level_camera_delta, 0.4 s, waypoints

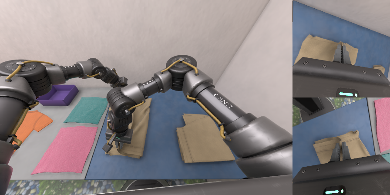R -135 522 170, -17 97 -17, -98 -15 13, 8. L -150 484 579, 37 82 45, 93 -36 -11, 3. Base. Camera 622, 0 72 70, 100 0 0

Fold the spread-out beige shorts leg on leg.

R474526503498500501492 L460539504494500492497 B500500500
